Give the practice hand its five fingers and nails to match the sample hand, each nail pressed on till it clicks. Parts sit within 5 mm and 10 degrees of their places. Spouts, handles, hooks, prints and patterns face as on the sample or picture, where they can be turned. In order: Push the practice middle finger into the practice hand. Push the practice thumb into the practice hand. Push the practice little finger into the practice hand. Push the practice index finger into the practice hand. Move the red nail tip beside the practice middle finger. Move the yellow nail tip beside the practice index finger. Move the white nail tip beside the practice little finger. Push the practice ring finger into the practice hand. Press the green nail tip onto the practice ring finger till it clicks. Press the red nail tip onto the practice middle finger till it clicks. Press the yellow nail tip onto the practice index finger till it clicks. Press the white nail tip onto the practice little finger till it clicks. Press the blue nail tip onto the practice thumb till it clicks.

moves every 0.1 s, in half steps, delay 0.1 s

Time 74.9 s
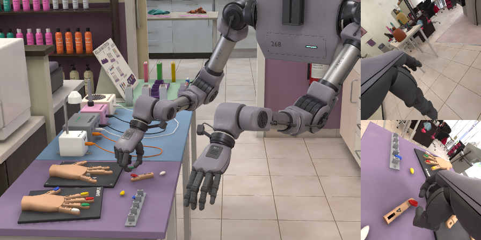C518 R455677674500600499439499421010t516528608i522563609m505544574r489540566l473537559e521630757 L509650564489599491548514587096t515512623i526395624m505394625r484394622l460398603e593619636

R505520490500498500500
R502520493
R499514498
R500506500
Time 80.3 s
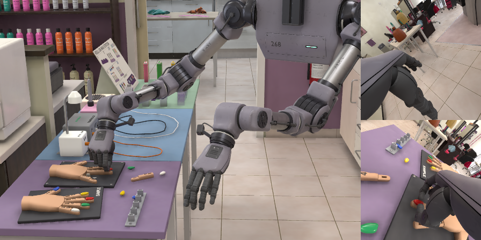C518 R433678680500600499478499403001t515534609i522556610m505545563r488543556l472540551e498617756 L509650564489599491548514587096t515512623i526395624m505394625r484394622l460398603e593619636

R505512503
R505514503t503513493i499488492
R507516502t503515493i499486492
R508518504t503517492i499485491
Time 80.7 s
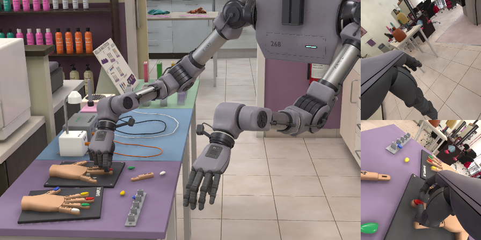C518 R433679680500600498478498403002t515533608i522556609m505545563r488543556l472540551e498617756 L508650564489599491548514587096t515512623i526395624m505394625r484394622l460398603e593619636

R508520504t504519491i499484490
Rt504520490i499483489
Rt503520490
R509518503
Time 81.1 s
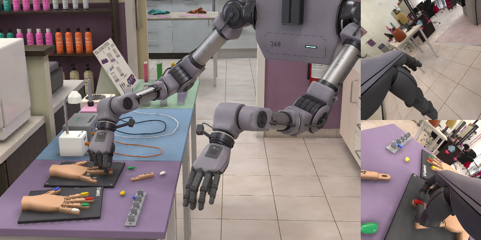C518 R433679680500600498478498403002t515533608i522556609m505545563r488543556l472540551e499617756 L508650564489599491548514587096t515512623i526395624m505394625r484394622l460398603e593619636

hold
hold
R510522505i499482489
R510524505
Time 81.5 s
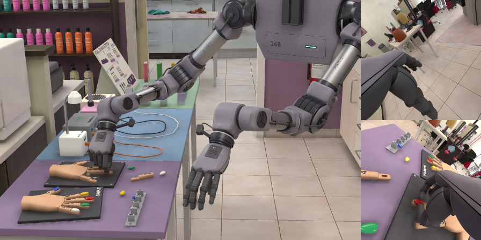C518 R433679680500600498478498403002t515533608i522556609m505545563r488543556l472540551e499617756 L508650564489599491548514587096t515512623i526395624m505394625r484394622l460398603e593619636

Ri499482488
Ri499486493
hold
Rt507521490
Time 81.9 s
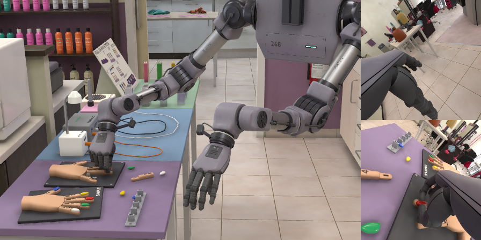C518 R434680680500600498478498403000t512534608i521552605m505545563r488543556l472540551e499617756 L508650564489599491548514587096t515512623i526395624m505394625r484394622l460398603e593619636

hold
R503514503
R501508504t507519490
R501502502
R498498501t506517491i499489495
R498494501t506516491i499490495
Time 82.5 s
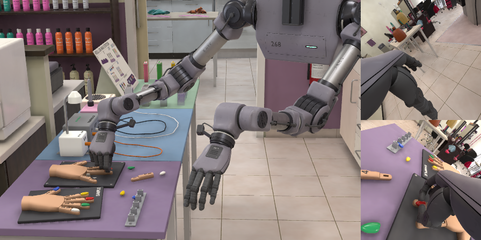C518 R434680680501600499478499403000t511534609i521552606m505545563r488543556l472540551e499617756 L509650564489599491548514587096t515512623i526395624m505394625r484394622l460398603e593619636

R496488499t506514492i500492496
R494484500t505511494i499495498
R491482499t505508496i500498499m500500499r500500499
R485486499t504506496i500499500
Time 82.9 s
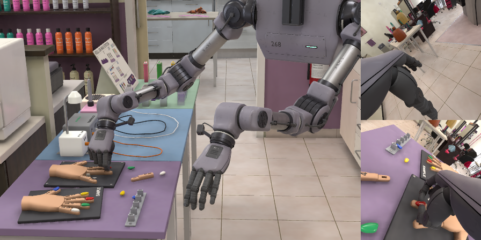C518 R433677680501600499478499403000t512534609i521552607m505545563r488543556l472540551e497616756 L509650564489599491548514587096t515512623i526395624m505394625r484394622l460398603e593619636

R481490500t504506497
R487496500m500500501
R496500499t502506497r500500501
Ri500497499
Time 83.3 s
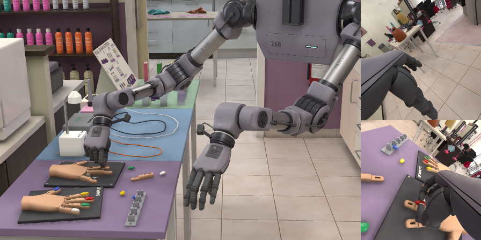C518 R430675680501600499478499403000t515537608i521552607m505545563r488543555l472540551e496615755 L509650564489599491548514587096t515512623i526395624m505394625r484394622l460398603e593619636

R500500500t501503499
Rt500499502i500504503m500499508r500498507l500498506
R507496502r500498507
R518494505r500499507
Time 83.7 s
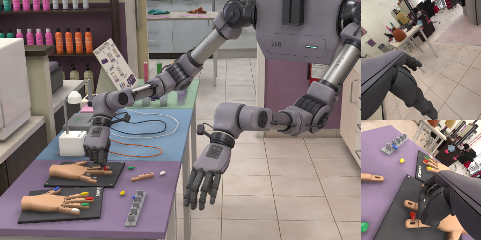C518 R430675680501600499478499403000t516539608i521553609m505544567r488541560l473538554e496615755 L509650564489599491548514587096t515512623i526395624m505394625r484394622l460398603e593619636

Rm500500505r500499505l500499504
hold
hold
R501500502501512502500t500499500i500501500
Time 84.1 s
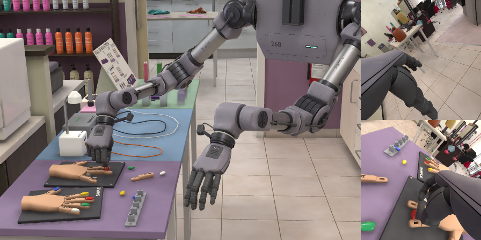C518 R432674681501600499478499403000t515538609i522555610m505544574r489540566l473537559e496614758 L509650564489599491548514587096t515512623i526395624m505394625r484394622l460398603e593619636

R500502506501528504500t500495500i500505500
R502502508502546506500t500492500i501508500
R502502508501560508500t500493500
R502502508501568510500
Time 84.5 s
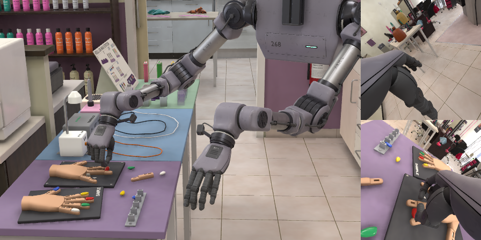C518 R432674682497600500454499411005t515532609i522561610m505544574r489540566l473537559e503618761 L509650564489599491548513587096t515512623i526395624m505394625r484394622l460398603e593619636

R501502508504572511500
R501500508507574510500
R501502508509572508500
R501502508509572508500
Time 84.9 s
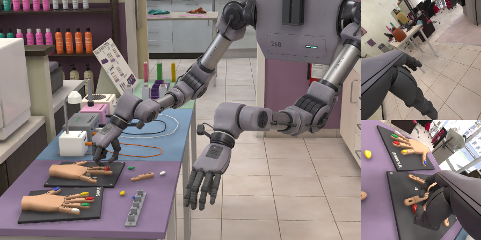C518 R432674685492599506415497448009t515530609i522563610m505544574r489540566l473537559e513628753 L509650564489599491548514587096t515512623i526395624m505394625r484394622l460398603e593619636

R501502508510574505500
R502502508510570505500
R502502506509564503500
R502502506509550501500
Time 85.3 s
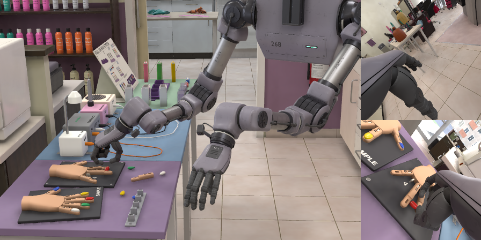C518 R432675687494599516400494498009t515530609i522563610m505544574r489540566l473537559e518634736 L509650564489599491548514587096t515512623i526395624m505394625r484394622l460398603e593619636

R501500504506534500500
R501500502504518501500
hold
hold
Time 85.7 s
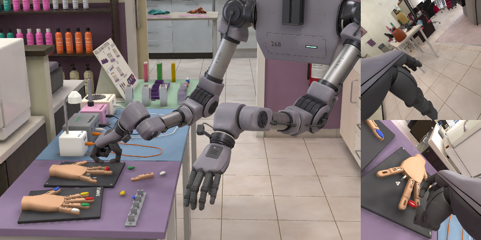C518 R433675688498598520402494519009t515530609i522563610m505544574r489540566l473537559e518634729 L509650564489599491548514587096t515512623i526395624m505394625r484394622l460398603e593619636

hold
R497506497510498499500
R494514495519496500500
R496518493517496501500
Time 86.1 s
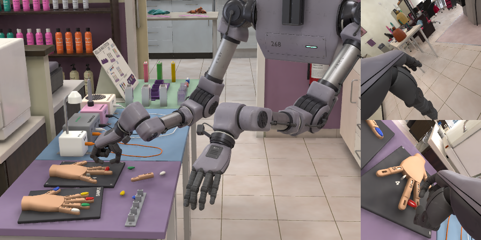C518 R432676688498597526402493518009t515530609i522563610m505544574r489540566l473537559e518634726 L509650564489599491548514587096t515512623i526395624m505394625r484394622l460398603e593619636

R496520495515498500500
R497520499
R499518498504500501500
hold
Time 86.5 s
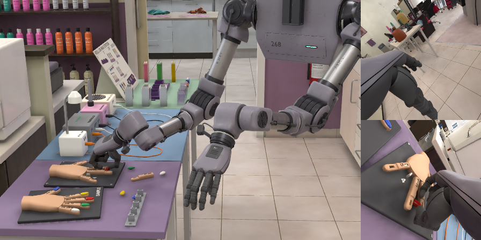C518 R431680687497594534402491516009t515530609i522563610m505544574r489540566l473537559e518634721 L509650564489599491548514587096t515512623i526395624m505394625r484394622l460398603e593619636

hold
hold
Ri500501500
hold
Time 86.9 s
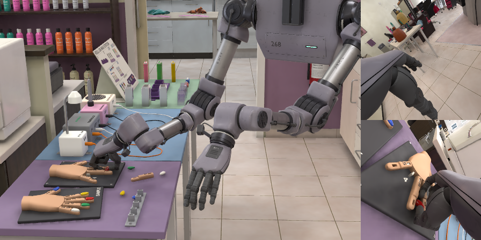C518 R432681687497594535402491516009t515530609i522563610m505544574r489540566l473537559e518634721 L509650564489599491548514587096t515512623i526395624m505394625r484394622l460398603e593619636

hold
Rt500504500i500497500
Rt500505500i499495500
hold
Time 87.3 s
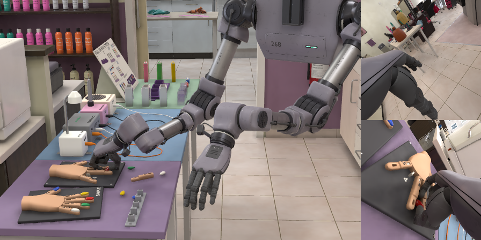C518 R431681687497594535402491516006t515531609i522562610m505544574r489540566l473537559e518634721 L509650564489599491548514587096t515512623i526395624m505394625r484394622l460398603e593619636

Rt500503500i499495500
Ri499496500
Rt500500499
Rt501501499i500498499m500500499r500500499
